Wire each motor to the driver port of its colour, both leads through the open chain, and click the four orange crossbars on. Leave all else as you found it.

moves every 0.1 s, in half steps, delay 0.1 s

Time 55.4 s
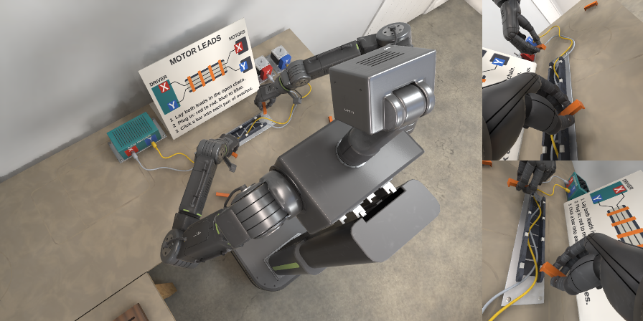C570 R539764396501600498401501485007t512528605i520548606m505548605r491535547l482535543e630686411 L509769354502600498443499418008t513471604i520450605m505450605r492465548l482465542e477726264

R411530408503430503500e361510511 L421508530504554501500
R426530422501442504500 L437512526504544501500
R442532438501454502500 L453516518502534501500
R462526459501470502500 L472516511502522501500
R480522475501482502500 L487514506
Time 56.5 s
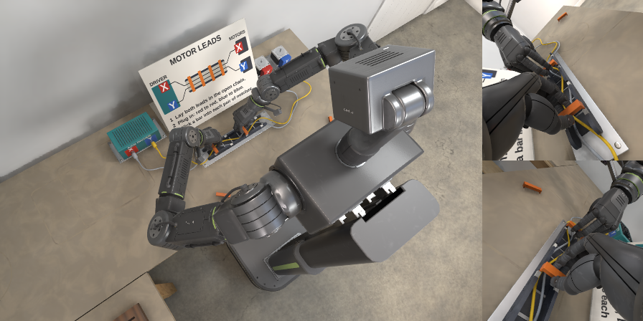C570 R522772380500600500418500442007t512528605i520548606m505548605r492536547l482535543e601691412 L494773360500600500418500442008t513471604i520450605m505450605r492465547l482465542e469721275

hold
R504500499
R506500498
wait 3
R502502499 L499502498
R504506501498502499500 L499506496501500498500
R505510503496504499500 L498510494
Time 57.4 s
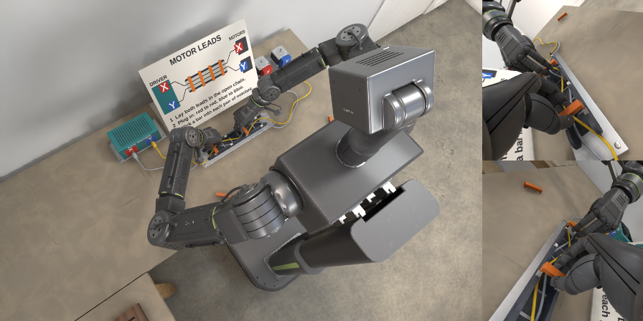C570 R522773380500600500418500442007t512528605i520548606m505548605r492536547l482535543e601691412 L494773360500600500418500442008t513471604i520450605m505450605r492465547l482465542e469721275

R507514502 L498514494503500495500
R504516501 L499516496
R504516499498502501500t502513496i498492497 L499516498
R502516499 L500516500
R502516499 L502516499
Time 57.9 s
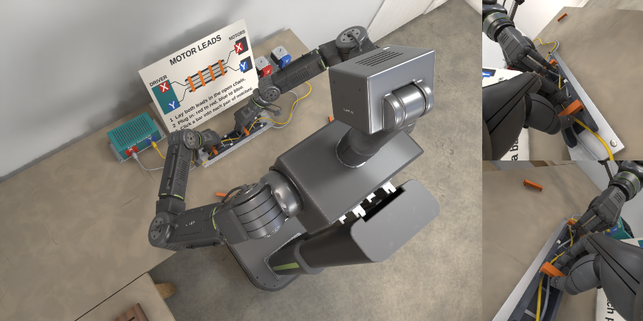C570 R523775380500600497417499444007t513528605i520548606m505548605r492536547l482535543e602693412 L494776359503600501419503442008t513471604i520450605m505450605r492465547l482465542e470721275

R502514499 L502514499
R502510499 L501510498
R502508499 L501508498t500489497i499506498m500504499r500499499
hold
hold
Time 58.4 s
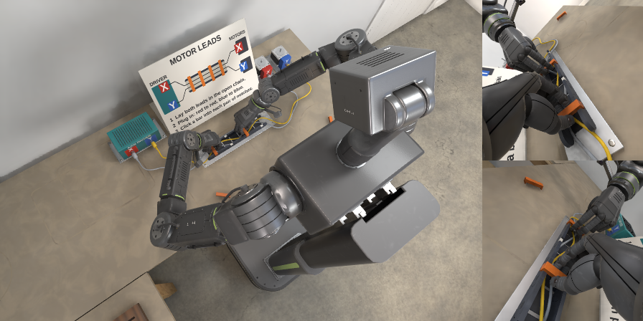C570 R523777380500600497417498444007t513528605i520548606m505548605r492536547l482535543e602695411 L494778359503600502419503442007t513470604i520451605m505450604r492464547l482465542e470722275

hold
R502504499t501507498i499496498m500497499 L502504499t500495498i499503499m500503499
R502500499t500501500i500500501m500500501 L502502499t500501500i500501500m500501500
R502494499t500499500i500501500m500501500 L502496499i500499500m500499500
R504484499t500498500i500501500m500502500 L501488498t500501500i500498500m500498500
R508468498t500498500i500502499m500502499 L501474498t500502500i500497500m500497500
R515454500500502500500t500497500i500503500m500502500e517466514 L501460498t500503500i500497500m500497500
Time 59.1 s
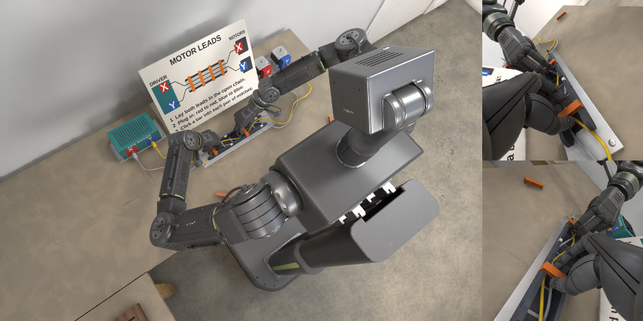C570 R523777380500600497417498444011t512526605i520550606m505550606r492536547l482535543e602694411 L494777360503600501419503442011t512472604i520449605m505448605r492464547l482465542e470722275

R539448503500506500500t500493500i500510499m500508500r500500502l500498502 L503454491500496500500t500509500i500492500m500492500r500501503l500502502
R566454509498510499500t500488500i500514500m500513500r500499503l500499502 L507454481500490500500t500513500i500487500m500487500l500502505
R601466517497516497500i500513500m500512500r500498504l501498504 L510462464500480500500i500489500m500490500r500502506l500501503
R630480521495520497500i500507500r500499505l500499503 L515474447498472501500m500494500l501501505
R654492524495522497500m500503500 L520486429498462501500r500500503
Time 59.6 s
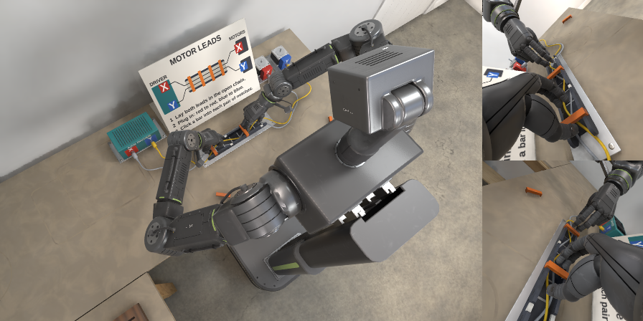C570 R533768382501600496414499449036t512515605i520564606m505563606r492534551l482533546e611688414 L494769357502600501422503437037t512485604i520436605m505436605r492466551l482467546e468720271

R666500525493524496500r500500503l500500501 L523494418499454502500r500500502
R673502525493526496500l501500501e656462457 L525500411498450501500r500500502
R673504527493526496500r500500502l501500501 L526502408498448501500l500500501
R673504527494526495500l500500501 L526504406498448501500e529464395
R674506529494526495500l500500501 L526504406498448501500r500500501e536464397
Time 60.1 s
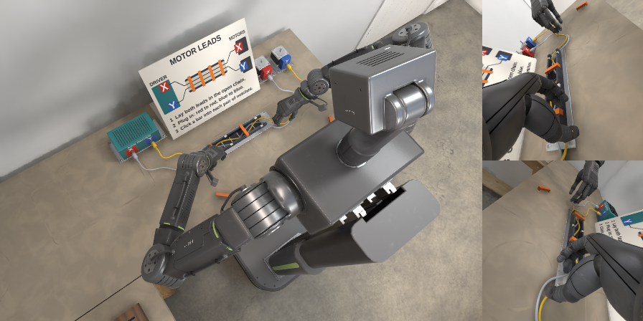C570 R564768387501600492407498464039t512513605i520565606m505565606r492534555l482533548e641682408 L498769341501600501445501417039t512487604i520434605m505435605r492466555l482468550e469714253

R674506529494526494500l500500502 L526504406499448502500e544466399
R674506529493526496500 L526504406499450502500e552466403
R668508529493526496500 L524508413499454502500
R656512526494524495500 L520514423498458501500
R630518523497520497500 L515522441498468501500
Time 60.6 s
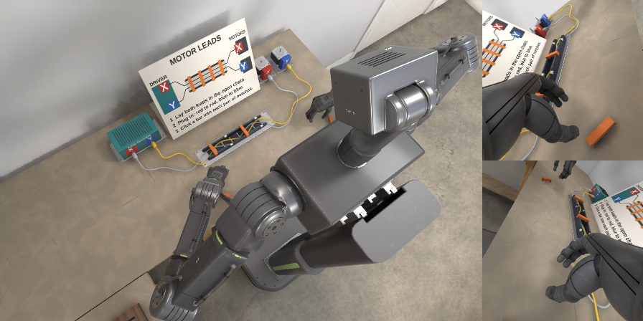C570 R597769392502599487402499480040t512513605i520565606m505565606r492534556l482533550e665673392 L503770324500600500475500403039t512487604i520434605m505435605r492466555l482468550e477708233

R601524517497516497500 L510526457498476501500
R564526512 L505526475
R537526505 L502522487
L500516494
R506510500
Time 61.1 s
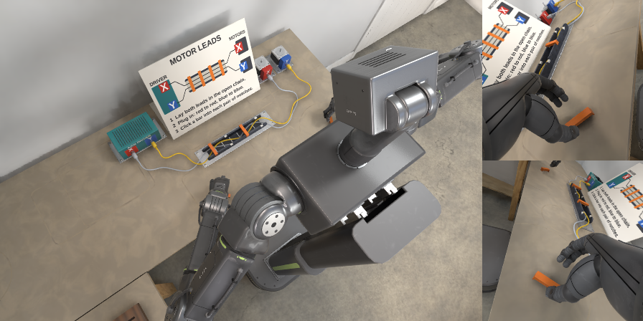C570 R613774395502599485401500488040t512513605i520565606m505565606r492534556l482533550e670670385 L504774317500600499488500401039t512487604i520434605m505435605r492466555l482468550e486706225

hold
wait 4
R498500499
R496500499
hold
hold
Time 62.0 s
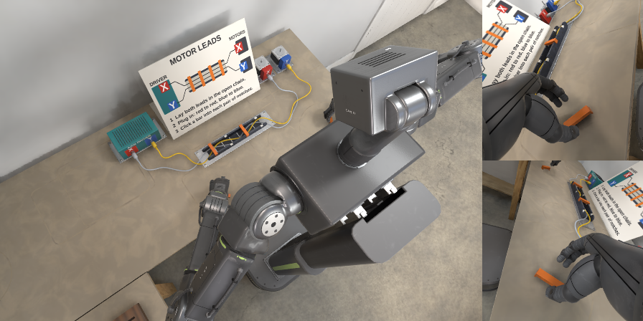C570 R613775395502599485401500489040t512513605i520565606m505565606r492534556l482533550e670670386 L504775317500600499488499401039t512487604i520434605m505435605r492466555l482468550e486707225

hold
hold
R499504498t500506500i500494500m500494500 L499506498t500495500i500505500m500504500
R499512498 L499512498
R499524498i500494500m500494500 L500524500t500495500i500505500m500504500
R500534500t500506500i500494500m500494500 L500532500t500496500i500505500m500504500
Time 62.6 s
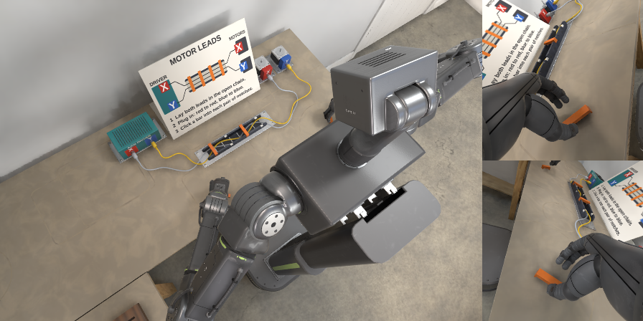C570 R613776395502599485401500489030t512518605i520560606m505560606r492534556l482533550e670671386 L504776317500600499488499401032t512483604i520439605m505438605r492466555l482468550e486707225

R502538499i500494500m500494500 L500536500502500501500t500496500i500505500m500504500
R501536498t500506500i500494500m500494500 L499534498t500496500i500505500m500504500
R501526498t500506500i500494500m500494500 L501526498t500496500i500505500m500504500
Rt500506500i500494500m500494500 Lt500496500i500505500m500504500
Rt500506500i500494500m500494500 L499506498500500500500t500496500i500505500m500504500
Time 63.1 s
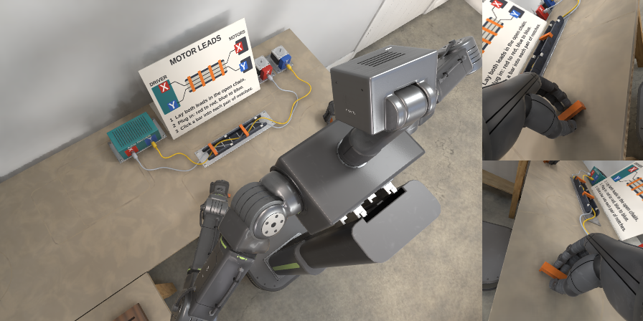C570 R613782395502599485401500489013t513525605i520552606m505551606r492534556l482533550e666674390 L504782317500600500488500401020t512478605i520446605m505444605r492466555l482468550e489710226

Rt500506499i500493499m500494499 Lt500496500i500505500m500504500
R499496498t500504499i500498499m500498499 L499498498t500495500i500505500m500504500
R499492498t501509497i499497498m500497498r500500499l500500499 L500492500t500495500i500505500m500504500
R498478499t501514495i499495498m500495497r500500497l501500498 L500480500t500499500i500502500m500504500
R492464500500498500500t501514495i499494498 L501468502i500500499m500505500
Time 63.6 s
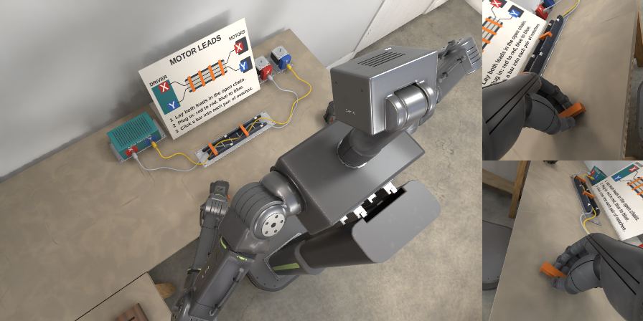C570 R613782395502599485401500489008t513528605i520549605m505549606r492534555l482533550e666674390 L504782317500600500488500401010t512473605i520452606m505450605r492466555l482468550e489710226

R472450504498490501500i499493498m499494497l501500498 L498456509500506500500t501494498i499503499m500501499
R448444507496482499500t501512496m499493497r500500498l500500498 L501450523501514502500t501488496i499505498m500501498r500500498l500499499
R412448514491470498500r500500498 L499452546501526504500t501484495i498507498m500503498l501500498
R381456522491460498500 L498458570504536505500t501486496m500505498r500500497
R354466521491456498500t502512496r500500498l500500498 L499466592504548507500t502488497i499508498l501500498
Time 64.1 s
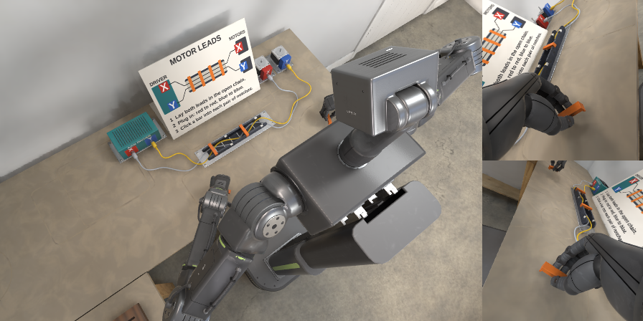C570 R604773396504598483402500479007t512528604i520548606m505549606r492534552l482533547e667672390 L505774321498600500480500402008t512471604i520452606m505450605r492466554l482467549e484708228

R338474516491456498500 L497472607504556507500i499508497m500506497r500500498l500500498
R329482500496460499500 L500478617504560505500r500500498l500500498
R324488486500468500500r500500498l500501498 L504482624501560504500
R324492472505474503500 L510486631500560500500t502487496r500500498l500500498
R326496463507480504500 L516490635497558497500
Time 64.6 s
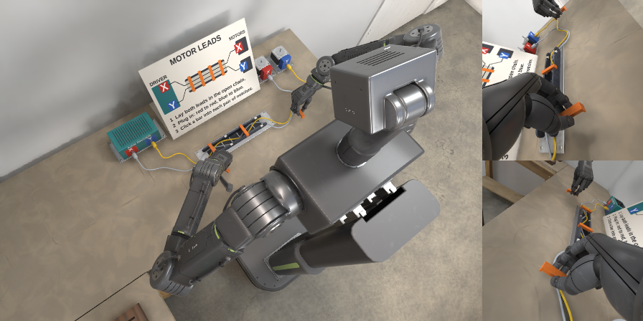C570 R574769398510598481411500454007t513528605i520548606m505548606r492534549l482534544e647680405 L504770342495600503448500415007t512472605i520453605m506450605r492466551l483467546e474717248

R333500459507482504500 L520496634496556495500r499500498l500499498
R344504460507486504500r500501499l500501499 L519502626494550494500
R366510465506488505500 L519508605496542495500
R396516473506492505500e398524508 L516512579496532495500r500499499l500499499
R432518481 L510514547
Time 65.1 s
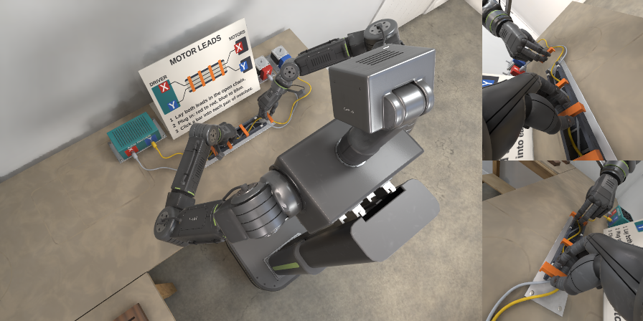C570 R544770392510598486417500444007t513528605i520548606m505548606r492534548l482535543e621686413 L508771366499600500422499437007t512472605i520453605m506450605r491466549l482466544e472724278

R463516488503496503500r500501499 L506514525
hold
R494506495 Lt503487495r500499499
hold
hold
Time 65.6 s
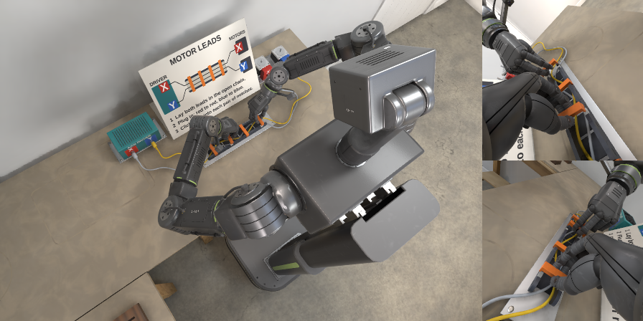C570 R537773390509599487418500442007t513528605i520548606m505548606r492535547l482535543e612689413 L509773371500600500419500442007t512472605i520453605m506450605r492465548l482466543e474725287

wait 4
R503498497
hold
hold
hold
R504502499 L501502496501494498500
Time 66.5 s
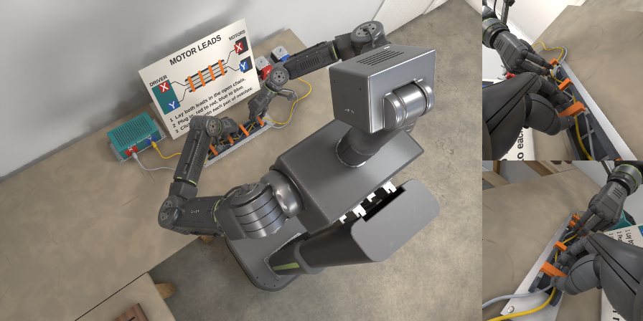C570 R537773390509599488418500442007t513528605i520548606m505548606r492535547l482535543e612689413 L509773371500600500419500442007t512472604i520452605m506451605r492464547l482466543e474725287

R504506501499500502500 L499506496501490496500
R504510501 L498512494502486493500
R504514501497500505500 L498516494502484493500
R502514501 L499518496
R502516499 L499518498
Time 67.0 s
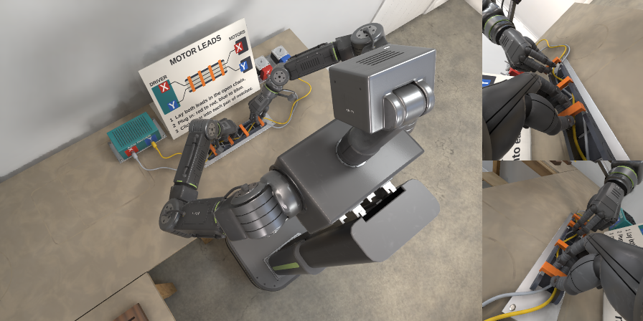C570 R538775391507599487419498442007t513528605i520548606m505548606r492535547l482535543e613690413 L509775370503600501423503436007t512472604i520452605m506451605r492464547l482466543e475726285

R502516499 L501516498
R500516500 L501516498
R501514498 L501514498
R501510498 L501510498
R502508499 L501508498
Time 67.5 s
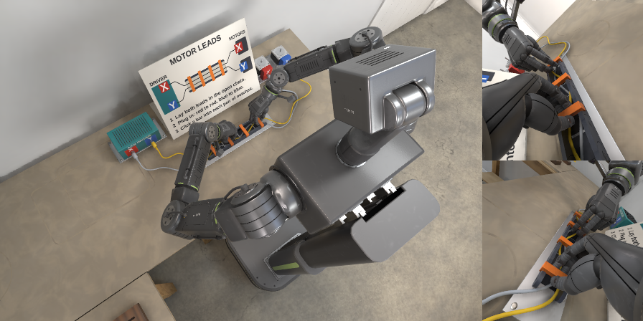C570 R538777391506599486419497442007t513528604i520548606m505548605r492535547l482535543e613693412 L509777370504600501424504435007t512471604i520452605m506451604r492464547l482466543e476726284

hold
hold
Ri498493497r499501500
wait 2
R502504499t501506499i499496499m500497499 L501504498t501494498i499503499m500502499
R502500499t501500500i501500500m500500501r501499500 L501502498t500499500i500501500m500501500
R502494499t500499500i500501500m500501500 L501494498t500501500i500499500m500499500
R504486499t500499500i500502500m500502500 L501484498t500502500i500498500m500498500
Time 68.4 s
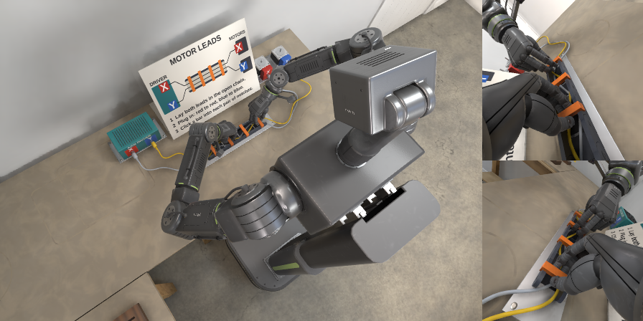C570 R537778391506599486419497442009t513527605i520549606m506549606r492536547l482535543e613693412 L509778370504600501424504435009t512473604i520452606m506450604r492464547l482466543e476727284

R504472499t500498500i500502500m500502499 L499468496t500502500i500498500m500497500
R504456499t500497500i500502500m500502499 L493450492t500502500i500497500m500497500
R512440505t500492500i500509500m500509500r499500503l500499503e522458512 L478434482t501508500i500490500m500492501r500500501l500500502
R523430514t500487500i500513500m500513500r500499503 L461424468t501513500i500485500m500487501r500501505l500501503
R542424527i500512500m500512500r500499506l501498505 L435420451t501510500l501502503
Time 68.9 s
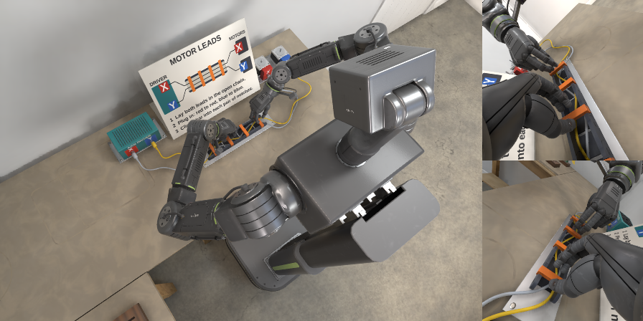C570 R538771391506599487419497442021t513522605i520556606m506556606r492535548l481534544e615690413 L507770369504600501424504435021t512478604i520445606m506444605r492465548l482466544e474725283

R558420539r500500504l500500503 L416420436t500506500r500501503l500501504
R573418549t500498500r500500502 L398420425r500500502
R581416555r500500502l500500501 L390420419r500500502l500500503
R587416559l500500501e589448483 L384420414
R588416561r500499502l501499502 L384420414r500500502
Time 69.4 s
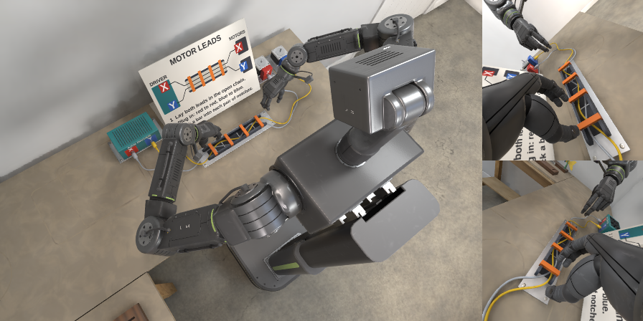C570 R550756400506599487418497442039t513513605i520565606m506565605r492534553l482534548e628680413 L490755357504600502424504435039t513487604i520435606m506435605r492466553l482467549e464715271

R584422556 L392426420
R576430550 L403434429
R560446540 L424448444r500501501
R544460528 L445462458
R526476517 L467476474
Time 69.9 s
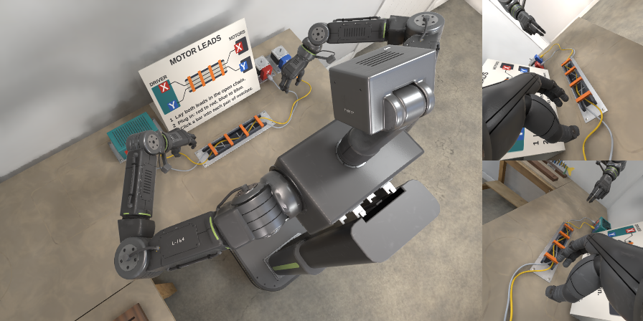C570 R564743409506599487418497442039t513513605i520565606m506565605r492533555l482533550e643673408 L471742343504600502424504435039t513487604i520435606m506435605r492466555l482467550e457700257

L483488486500500500500
hold
hold
hold
hold
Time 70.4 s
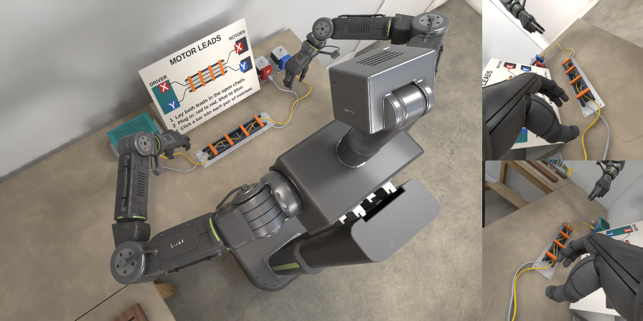C570 R567740411506599486419497442039t513513605i520565606m506565605r492533555l482533550e645672407 L468740341504600502424504435039t513487604i520435606m506435605r492467556l482467550e456696254

hold
hold
hold
hold
hold
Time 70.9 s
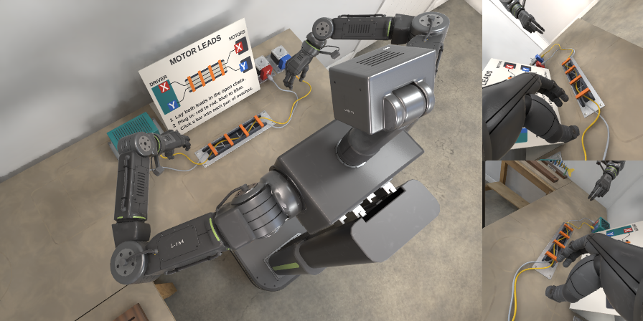C570 R567740411507599486419497442039t513513605i520565606m506565605r492533555l482533550e645672407 L468740341504600502424504435039t513487604i520435606m506435605r492467556l482467550e456696254

done
